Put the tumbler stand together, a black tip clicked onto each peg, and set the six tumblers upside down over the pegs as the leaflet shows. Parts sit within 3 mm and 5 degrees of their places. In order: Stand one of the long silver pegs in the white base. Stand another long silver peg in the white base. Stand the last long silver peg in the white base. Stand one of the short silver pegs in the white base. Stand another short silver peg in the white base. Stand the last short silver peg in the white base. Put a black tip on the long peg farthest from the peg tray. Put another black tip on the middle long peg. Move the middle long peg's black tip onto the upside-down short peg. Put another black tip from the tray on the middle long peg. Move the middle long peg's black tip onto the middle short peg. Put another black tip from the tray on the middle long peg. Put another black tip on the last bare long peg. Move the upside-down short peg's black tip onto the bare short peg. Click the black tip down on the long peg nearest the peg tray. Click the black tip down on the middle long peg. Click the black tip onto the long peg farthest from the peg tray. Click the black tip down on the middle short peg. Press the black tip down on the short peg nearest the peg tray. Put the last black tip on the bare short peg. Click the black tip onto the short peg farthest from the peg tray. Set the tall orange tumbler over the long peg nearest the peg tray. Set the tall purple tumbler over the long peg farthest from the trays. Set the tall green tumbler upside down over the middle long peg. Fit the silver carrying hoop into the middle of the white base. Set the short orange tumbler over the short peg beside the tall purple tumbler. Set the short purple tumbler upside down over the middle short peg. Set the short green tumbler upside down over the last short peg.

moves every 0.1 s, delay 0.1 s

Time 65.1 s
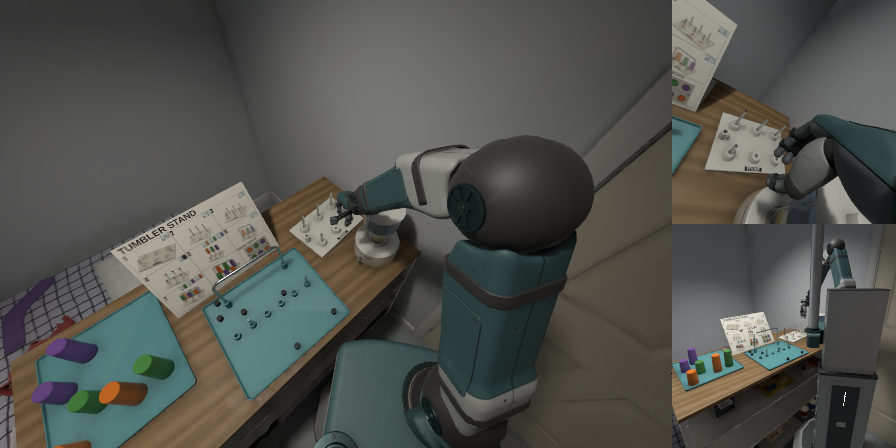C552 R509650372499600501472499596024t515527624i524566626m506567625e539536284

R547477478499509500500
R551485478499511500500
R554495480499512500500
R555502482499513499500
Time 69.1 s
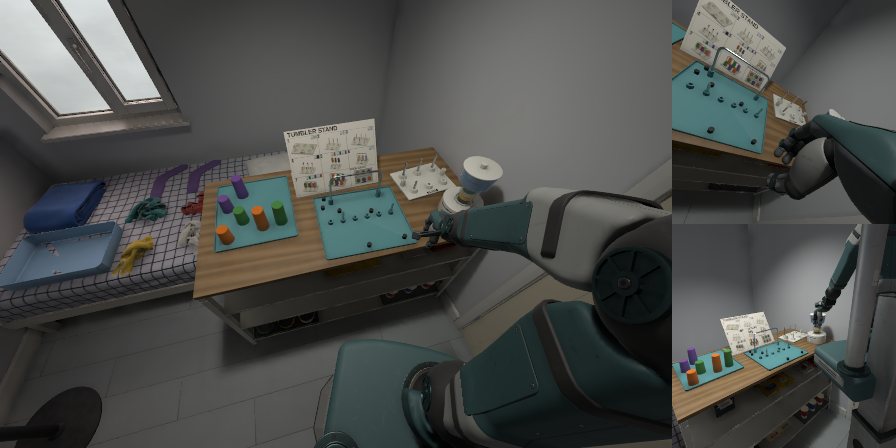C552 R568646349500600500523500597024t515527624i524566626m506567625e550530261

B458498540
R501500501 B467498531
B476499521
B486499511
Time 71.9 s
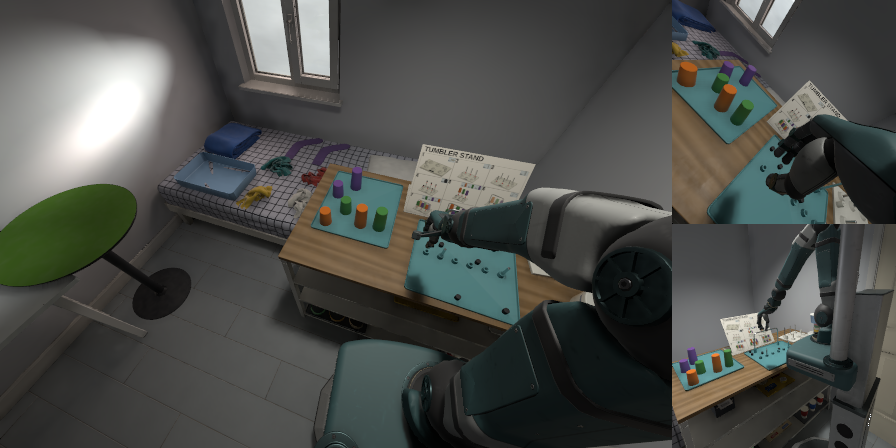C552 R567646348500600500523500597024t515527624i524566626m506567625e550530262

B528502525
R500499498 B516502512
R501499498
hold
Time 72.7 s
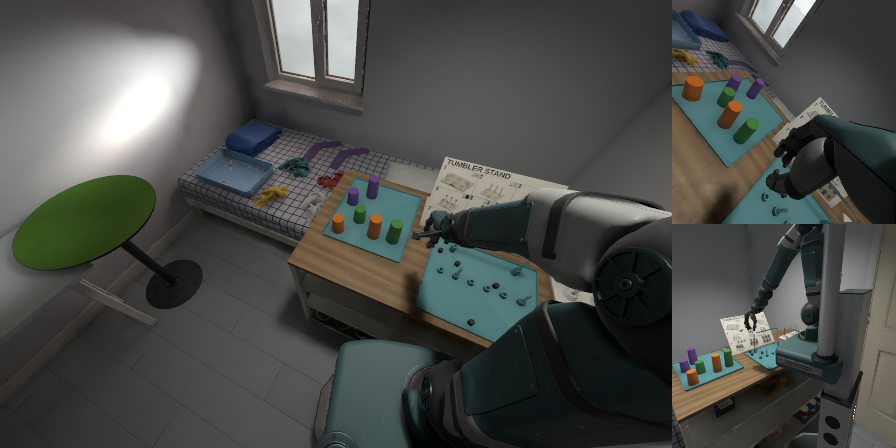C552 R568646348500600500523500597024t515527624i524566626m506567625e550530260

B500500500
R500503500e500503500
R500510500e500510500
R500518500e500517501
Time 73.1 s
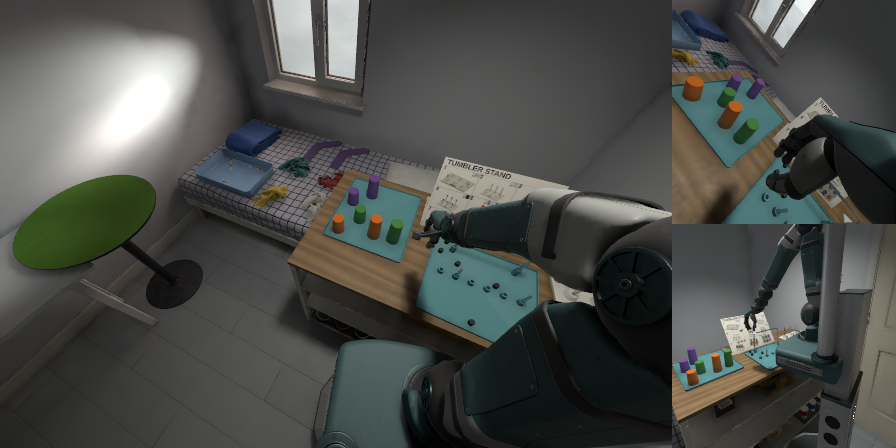C552 R568646348500600500523500597024t515527624i524566626m506567625e550530260

R500524500e501521503
R500526500e501522504
R500523500e500521502
R500521500e500521501
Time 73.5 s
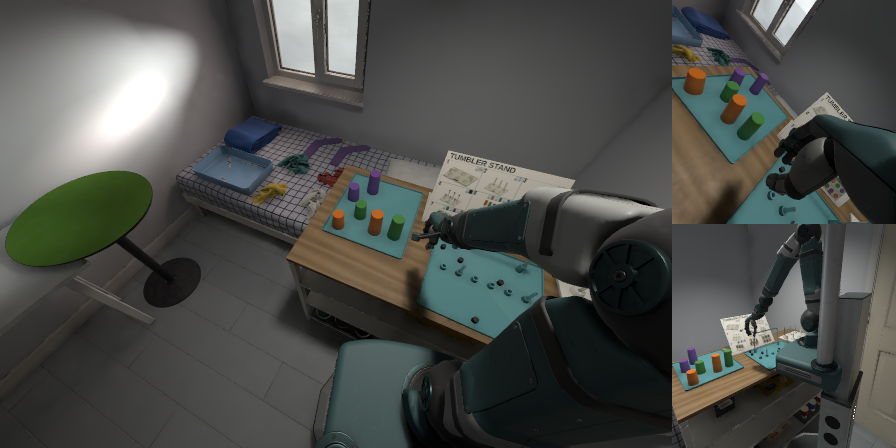C552 R568648348500600500523500597024t515527624i524566626m506567625e550530262

R500520500e500521500
R500520500e500521499
R500519500e500521498
R500515500e499520494
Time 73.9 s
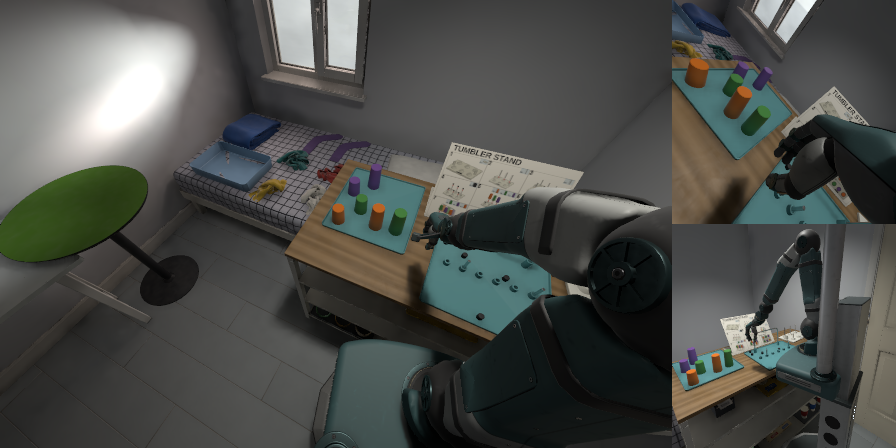C552 R568648348500600500523500597024t515527624i524566626m506567625e550530262

R501507500e499513494
hold
R500500500
hold
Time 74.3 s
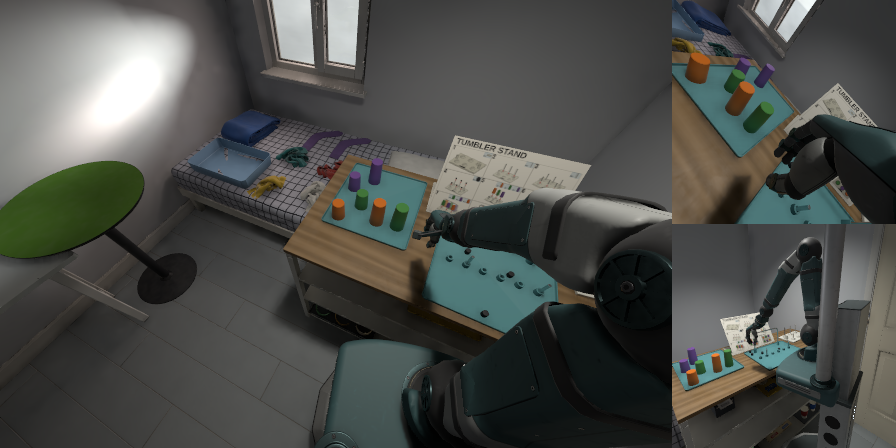C552 R568646348500600500523500597024t515527624i524566626m506567625e550529260

hold
R509505500500502500500
R519509501500505500500
R531515502500508500500
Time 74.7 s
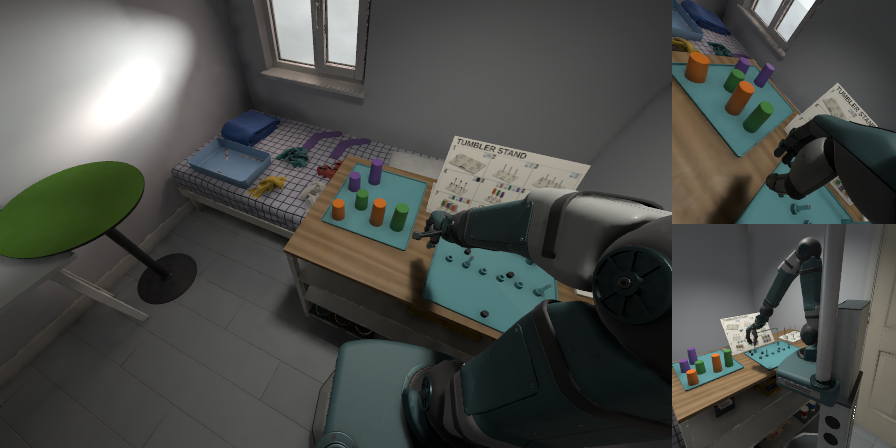C552 R569647349501600500524500597024t515527624i524566626m506567625e551530262

R541519502500511500500
R546522501500512500500
R547522501500511500500
R548523501500511499500
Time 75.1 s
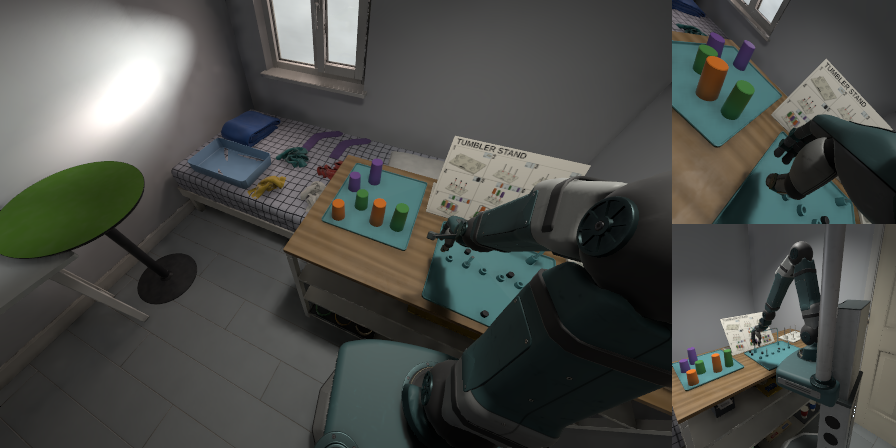C552 R584654350500600500538500592024t515527624i524566626m506567625e556532272

R548522501500510499500
R546521501500510500500
R541519500500508500500
R530514499500506499500
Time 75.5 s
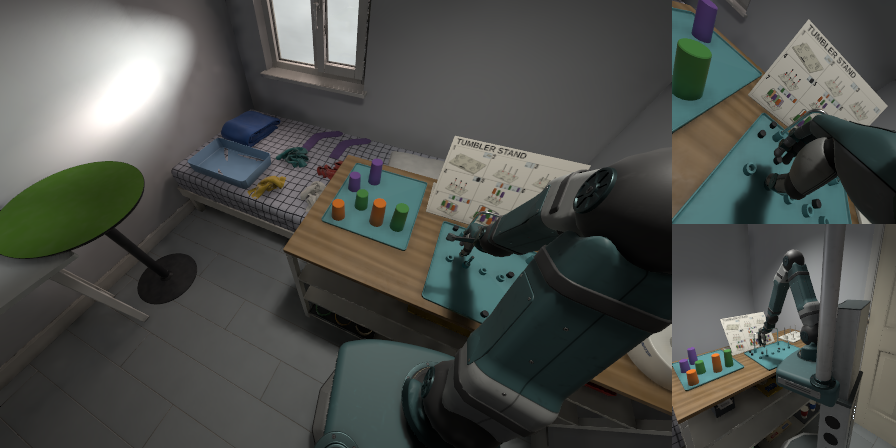C552 R602663351499600500552501586024t515527624i524566626m506567625e566537283

R520509499
R512504499500502499500
R507503499
hold
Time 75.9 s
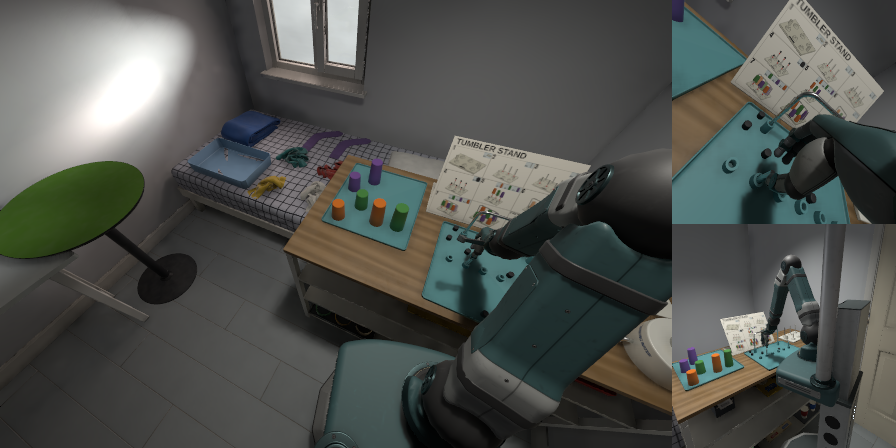C552 R611668351500600499557501582024t515527624i524566626m506567625e572540287

hold
hold
R501506497501501500500
R501513495
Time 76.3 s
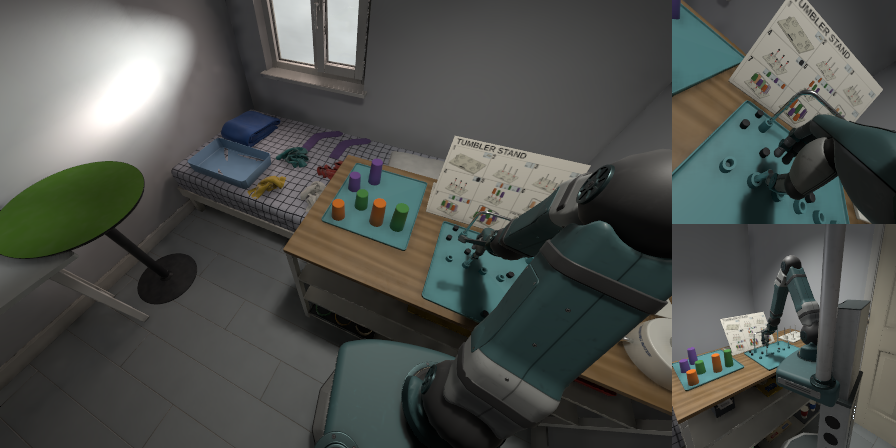C552 R612668351500600500557500582024t515527624i524566626m506567625e573541287

R501519496500501500500
R500521499
R500518500
R500512500
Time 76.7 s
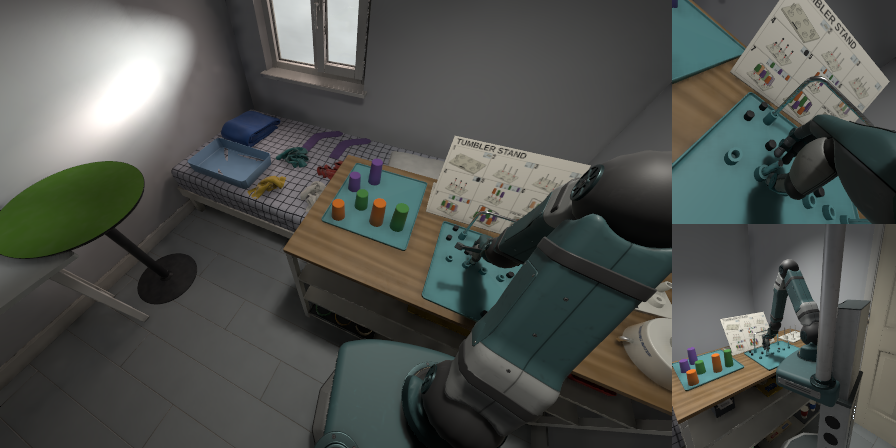C552 R612677349500600500558500581024t515527624i524566626m506567625e577545293

R500507500
R500504500
R500502500
hold
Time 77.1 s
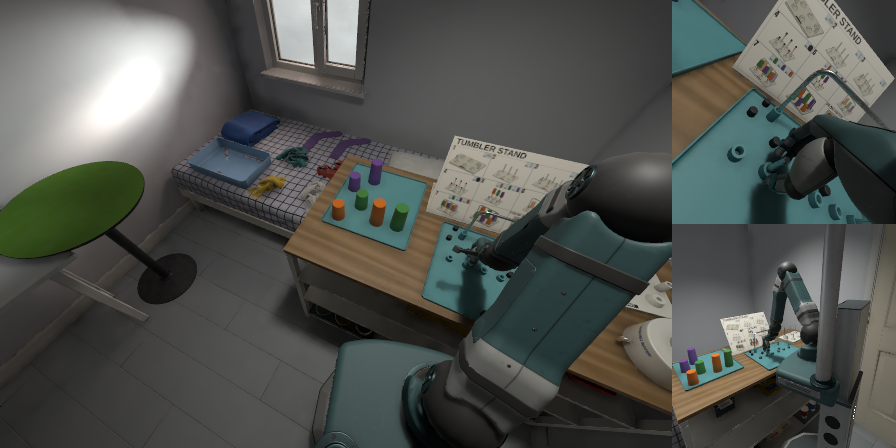C552 R613679349500600500558500581024t515527624i524566626m506567625e578546294

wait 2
Rt500505500i500495500m500496500
hold
Ri500494500m500495500
Rt500504500i500494500m500495500
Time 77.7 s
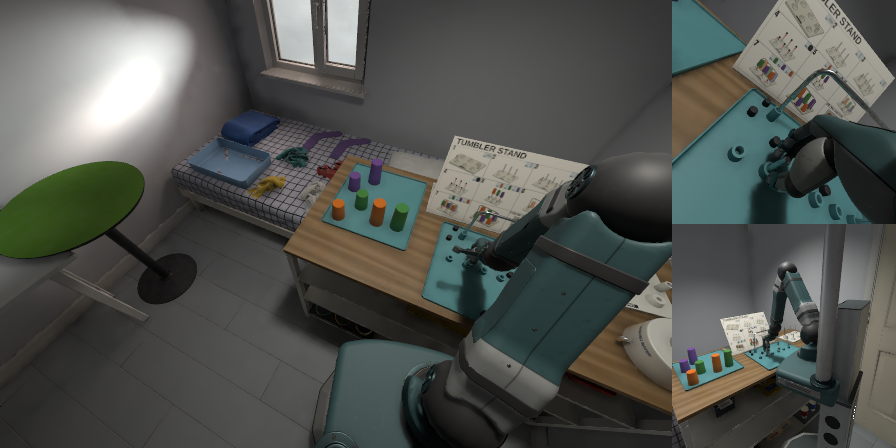C552 R613679349500600500558500581018t515530624i524563626m506564625e578546294

Rt500503500i500494500m500495500
Rt500504500i500494500m500495500
Rt500504500i500494500m500495500
Rt500504500i500494499m500495500
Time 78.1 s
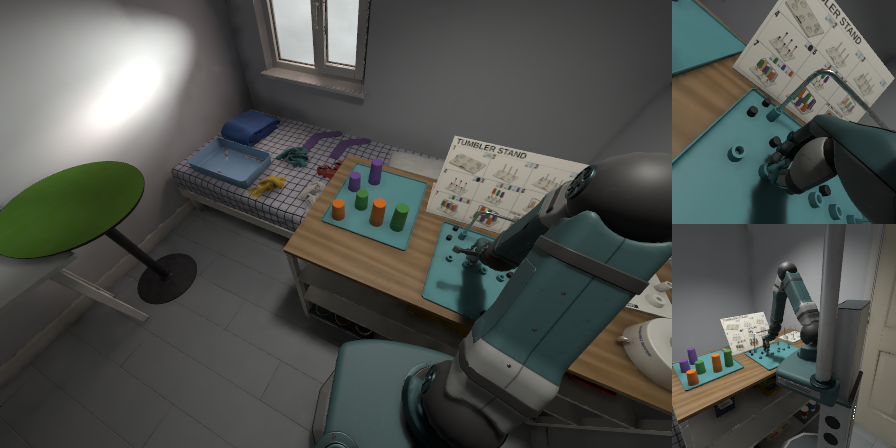C552 R613679349500600500558500581006t515535624i524556626m506557625e578546294

Rt500504500i500498499m500495500
Rt500501500i499497499m500500499
Rt500505498i499496499m500499498
Rt500507498i498495499m500498498
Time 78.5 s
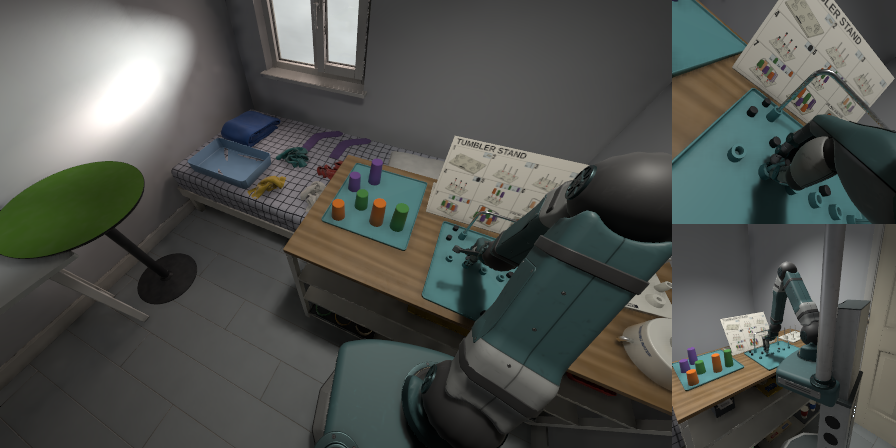C552 R613679349500600500558500581002t515537625i525553626m506555626e578546294

R500496500m500497499
R500488500t501506498i499495498m500496499
R505482498500501500500t501507498i499495498
R513480496500503500500
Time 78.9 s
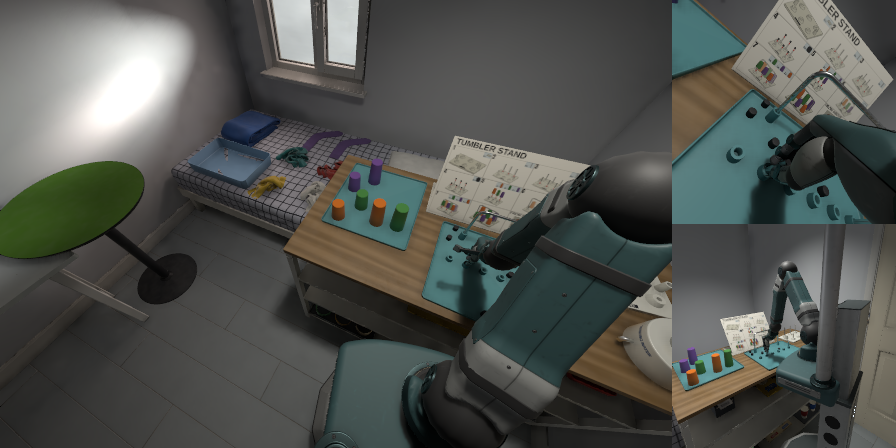C552 R612677349500600500558500581001t515538624i524552626m506555625e577545293

R526480494500506500500m500496498
R540479491500509500500
R548480488500510500500
R552480487500510500500
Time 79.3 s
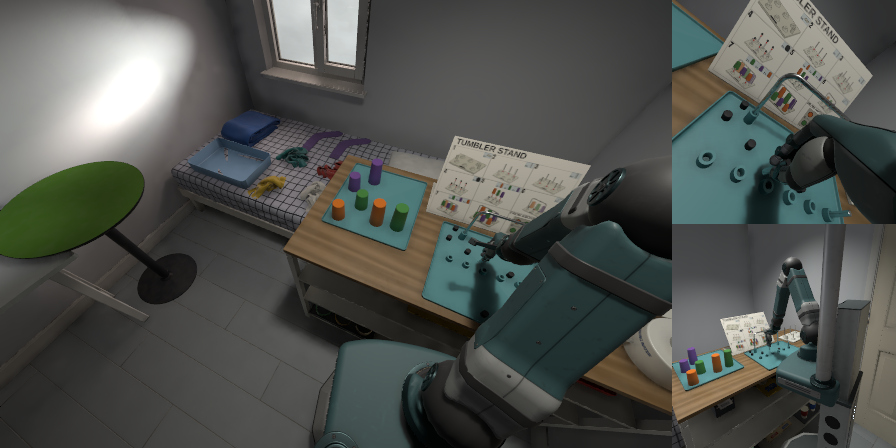C552 R623669347500600500565500576000t515538624i524551625m507555625e577542286

R553481486500510500500t501509497m499495498
R553482484500510500500t502510497i498495499
R554485483500510500500i498495498
R554487482500510499500i498494498
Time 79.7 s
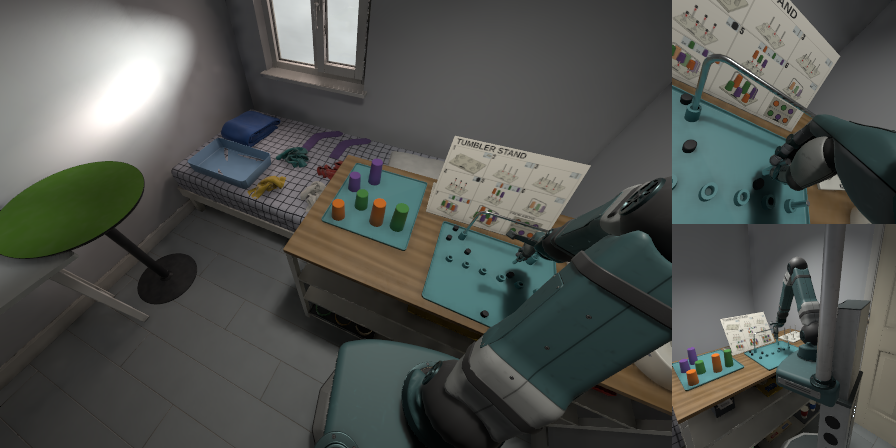C552 R644660342500600500575500566000t515538624i524552626m506554625e582542282

R554490481500509499500
R554491482500508499500
R555492483500508500500
R555492483500508500500
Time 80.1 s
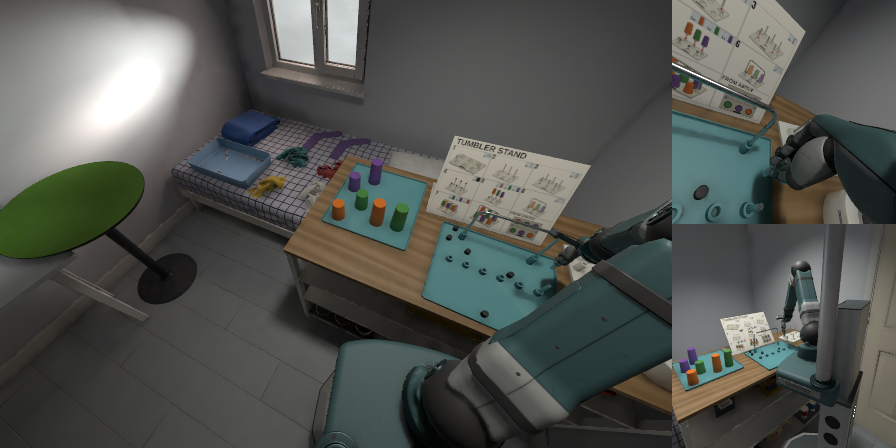C552 R670655334500600500584500553000t516539624i524552626m506554625e592547279

R555494484500507499500
R555495485500506499500
R556498486500506499500t500509497i499494498m500495498
R556502487500506499500
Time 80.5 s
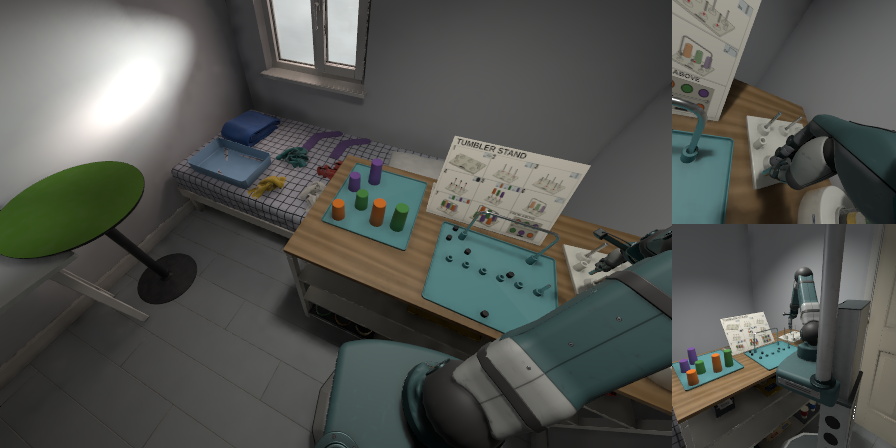C552 R690653329499600500589501545000t516539624i524551626m506554625e600553279

R554507489500505499500
R553513492500505499500
R551520494500504499500
R546526496500503499500
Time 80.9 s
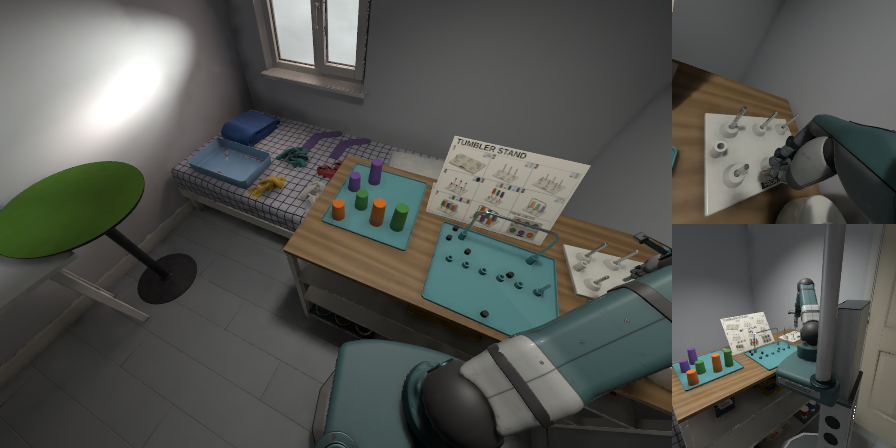C552 R714656325499600500592501538000t516539624i525550625m506554625e614567279

R534527498
R518524500
R506517501
R501510500t501508497i498496498
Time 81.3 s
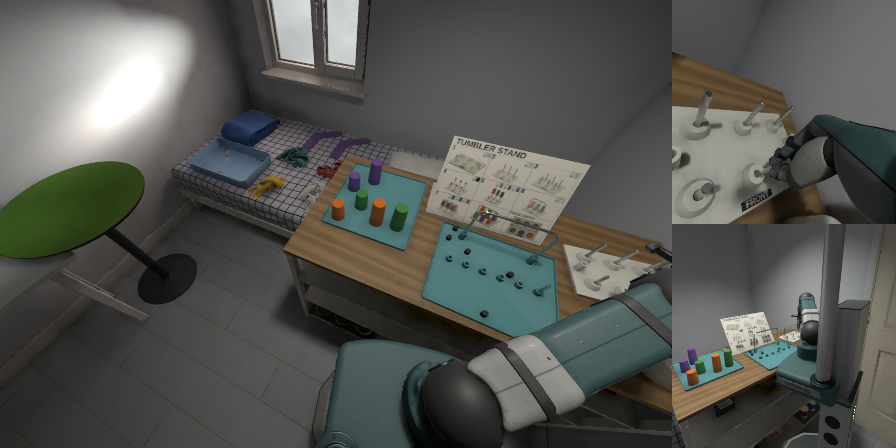C552 R728666323499600499594501535000t516539624i524549625m506554625e623587280

R500505500t500506498i498497499m500496498
hold
hold
hold
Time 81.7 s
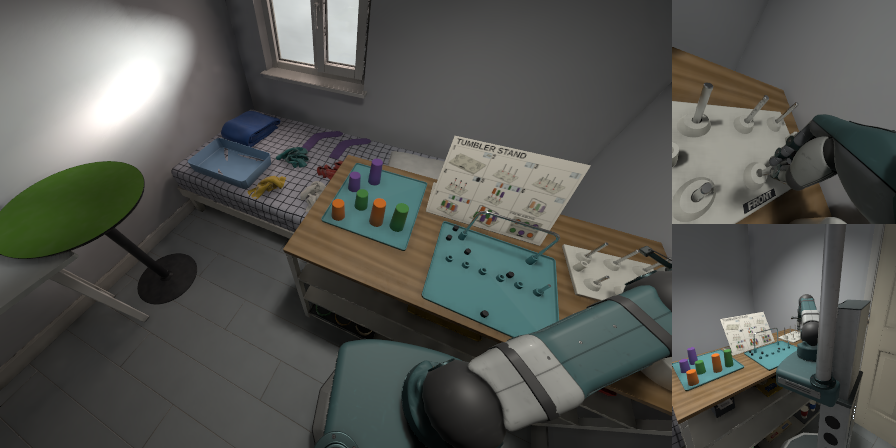C552 R728669324500600500593500535000t516539624i524550626m506555625e624588281

R500505501
R501509503
R501510503
R500508501
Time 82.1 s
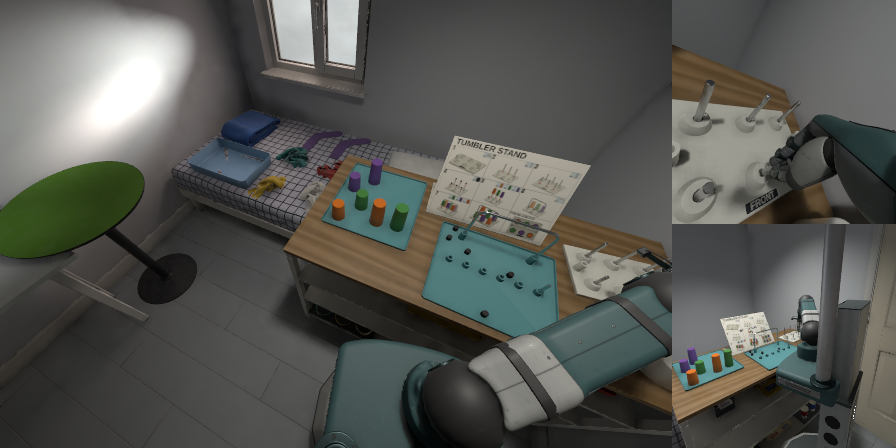C552 R728671324500600500593500536000t515539624i524550626m506555625e625590281

R499509500
R498509500
R498508500
R499505500
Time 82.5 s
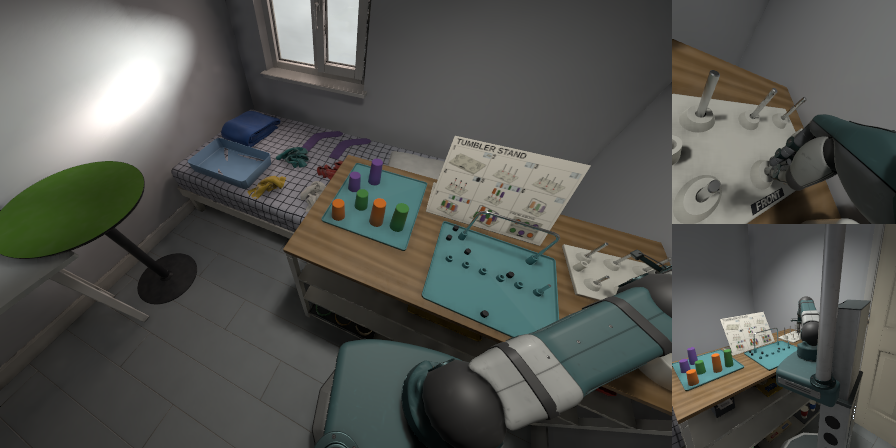C552 R728675324500600500593500536000t515539624i524550626m506555625e625592281

hold
hold
hold
Rt500503499i500498499m500498499
Rt500499500i500499500m500499500
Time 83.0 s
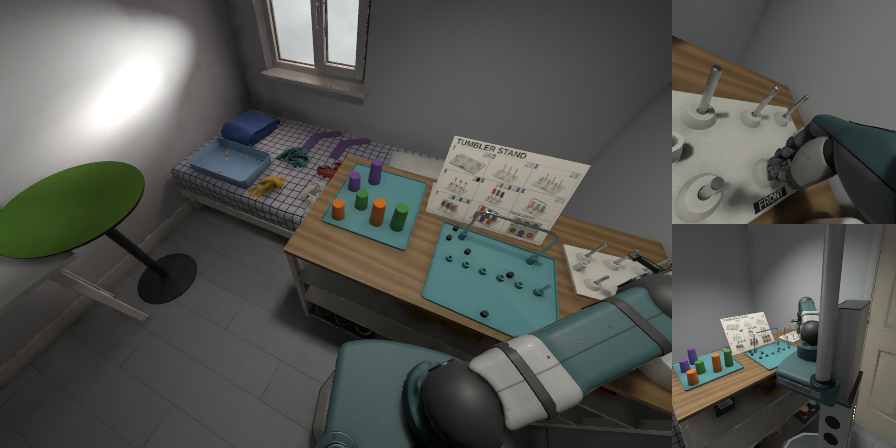C552 R728676324500600500593500536000t515539624i524550626m506555625e625592281

Rt500498500i500502500m500502500
Rt500496500i500505500m500505500
Rt500490500i499514500m500511500
Ri499519499m500513499
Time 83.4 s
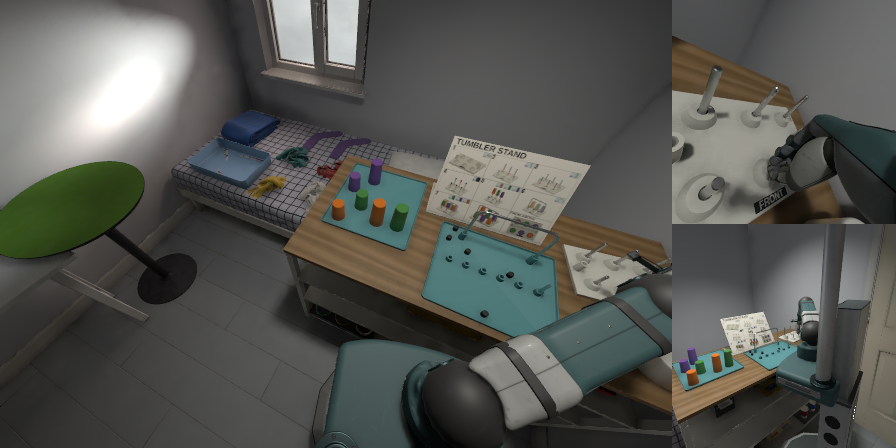C552 R728676324500600500593500536003t515537624i524552626m506557625e625592281

Ri498515498m500512499
R500500500i500506500m500503500
Ri501499501m500498501
hold
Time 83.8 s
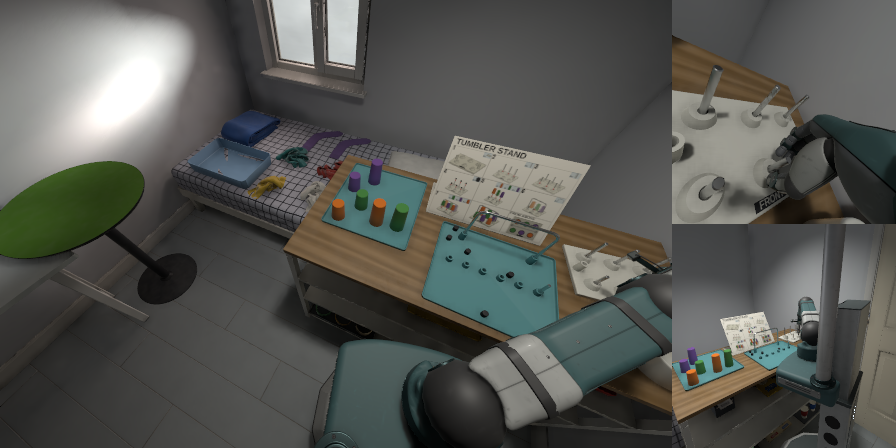C552 R728677324500600500593500536027t515528624i523569625m506570625e625592281

R500495500
R500487500
R500482500
R500483500
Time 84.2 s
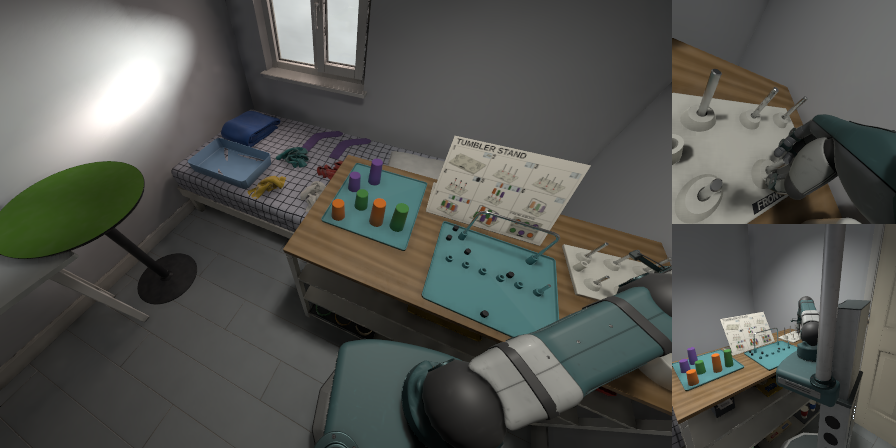C552 R728674324500600500593500536024t515527624i524567626m506567626e625591281

R500488500
R500492500
hold
R500499500
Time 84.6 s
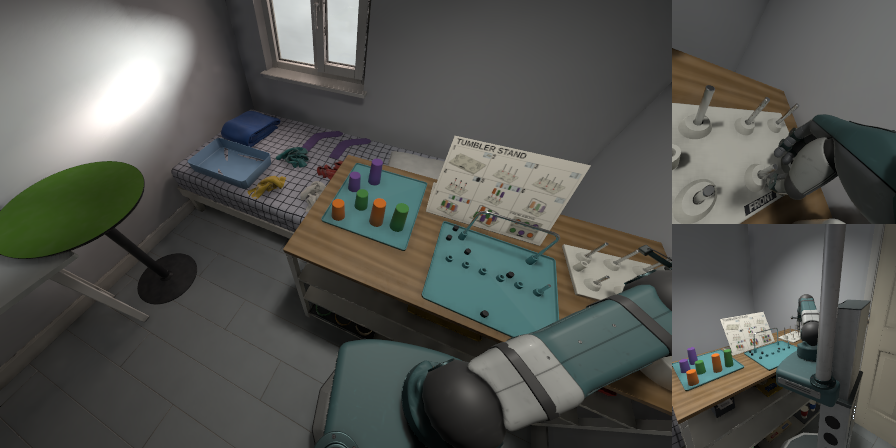C552 R728669324500600500593500536024t515527624i524567626m506567626e624588281

hold
hold
R499500500
hold
hold
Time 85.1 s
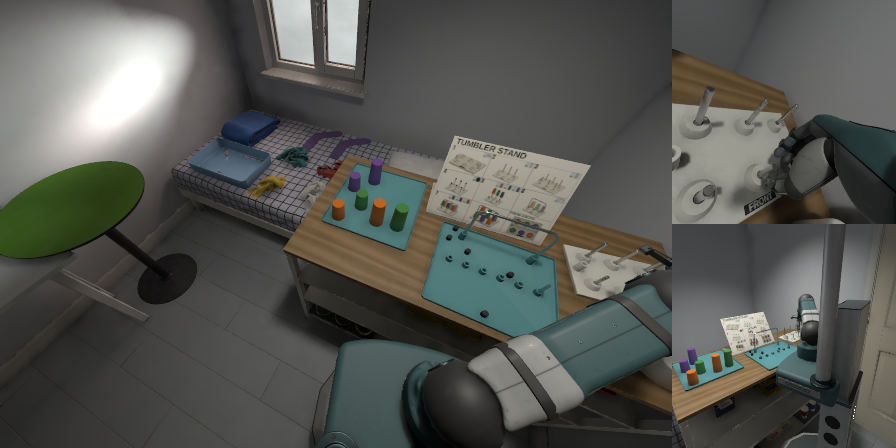C552 R728668324500600500593500536024t515527624i524567626m506567626e624588281

Rt500499500i500502500m500499499
Rt500491502i499511502m500492494
Rt500477502i496524502m499479476
Rt500467500i493533499m500478460
Rt500471498i493527497m500487459
